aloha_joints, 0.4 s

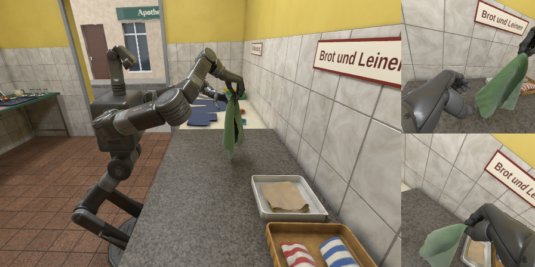R joints 112 26 -75 88 -112 85 -119, 565 -62 383, 20 11 -97, 98 3 21, 0, tips 13 46 123, 21 53 126, 3 53 126, -13 47 121, -28 49 109. L joints 84 61 -70 106 91 -36 54, 537 142 271, 7 -78 -62, -98 5 -18, 41, tips 15 -19 124, 21 -75 125, 4 -75 125, -12 -75 121, -27 -77 109. Torso joints 294. Base. Camera 376 -971 604, 2 91 -41, 100 -3 -3
[1.461, 1.059, -1.221, 1.850, 1.584, -0.629, 0.950, 0.42, 0.015, -0.019, 0.124, 0.021, -0.075, 0.125, 0.004, -0.075, 0.125, -0.012, -0.075, 0.121, -0.027, -0.077, 0.109, 1.962, 0.457, -1.305, 1.536, -1.963, 1.490, -2.082, 0.00, 0.013, 0.046, 0.123, 0.021, 0.053, 0.126, 0.003, 0.053, 0.126, -0.013, 0.047, 0.121, -0.028, 0.049, 0.109, 0.294, 0.000, 0.000, 0.000]

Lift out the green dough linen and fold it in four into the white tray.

[1.451, 1.043, -1.226, 1.854, 1.566, -0.616, 0.980, 0.32, 0.015, -0.025, 0.124, 0.021, -0.071, 0.125, 0.004, -0.070, 0.125, -0.012, -0.070, 0.121, -0.027, -0.073, 0.109, 1.963, 0.456, -1.305, 1.535, -1.963, 1.490, -2.082, 0.00, 0.020, 0.078, 0.105, 0.019, 0.031, 0.116, 0.005, 0.042, 0.120, -0.013, 0.047, 0.121, -0.028, 0.049, 0.109, 0.294, 0.000, 0.000, 0.000]
